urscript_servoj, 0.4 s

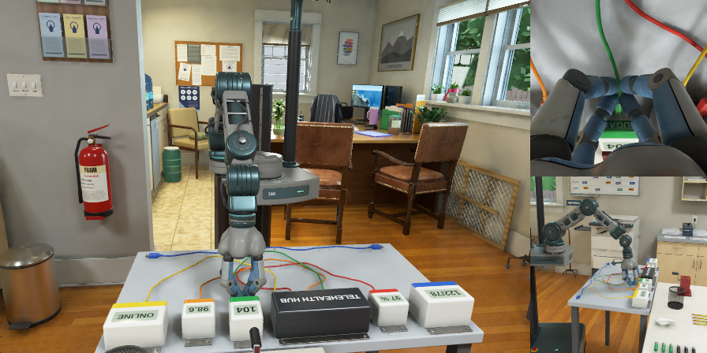R joints 75 -64 48 90 1 31 -42, 576 -260 34, 18 -5 -98, 85 51 13, 8, tips 0 -13 156, 15 0 156, 0 14 156, -14 0 156. Torso joints 577. Base. Camera 1268 -503 509, -89 37 -26, 38 92 3
servoj([1.3143, -1.1169, 0.8389, 1.5684, 0.0157, 0.5478, -0.7375])
rq_move(243)
set_thumb([0.000, -0.013, 0.156])
set_index([0.015, 0.000, 0.156])
set_middle([0.000, 0.014, 0.156])
set_ring([-0.014, 0.000, 0.156])
set_torso([0.577])
set_base([0.000, 0.000, 0.0000])

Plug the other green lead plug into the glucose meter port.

servoj([1.3420, -1.1511, 0.8073, 1.6232, 0.0189, 0.4981, -0.7297])
rq_move(255)
set_thumb([0.000, -0.010, 0.154])
set_index([0.008, 0.000, 0.153])
set_middle([0.000, 0.008, 0.153])
set_ring([-0.007, 0.000, 0.153])
set_base([0.000, 0.000, 0.0005])
